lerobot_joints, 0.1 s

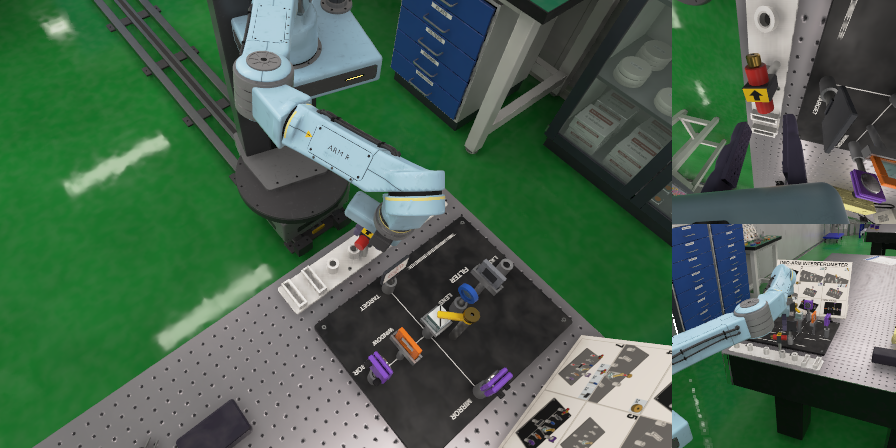R joints 30 79 86 60 146 -129 -50, 695 -62 121, -15 -11 -98, 80 57 -18, 36. Torso joints 520. Camera 1010 -309 860, -44 22 -87, 40 92 3
{"j1.pos": 30.3, "j2.pos": 79.5, "j3.pos": 86.3, "j4.pos": 60.3, "j5.pos": 145.7, "j6.pos": -128.5, "j7.pos": -49.9, "grip.pos": 50, "t1.pos": 520.3}

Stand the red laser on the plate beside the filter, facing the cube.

{"j1.pos": 30.3, "j2.pos": 78.7, "j3.pos": 83.5, "j4.pos": 59.3, "j5.pos": 148.6, "j6.pos": -127.9, "j7.pos": -45.1, "grip.pos": 50, "t1.pos": 520.4}
